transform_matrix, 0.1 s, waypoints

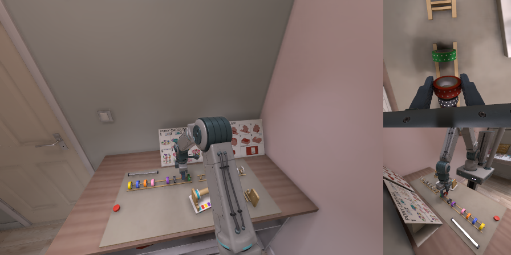R 570 87 72, 0 0 -100, -100 1 0, 43. Base. Camera 12 134 739, 85 -16 -50, -18 -98 0
matrix: -0.014 -1.000 0.004 0.570 -1.000 0.014 -0.003 0.087 0.003 -0.004 -1.000 0.072; gripper: 0.043
base: 0.000 0.000 0.000

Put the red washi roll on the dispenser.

matrix: -0.016 -1.000 0.002 0.536 -1.000 0.016 -0.003 0.012 0.003 -0.002 -1.000 0.114; gripper: 0.041
base: 0.000 0.000 -0.001
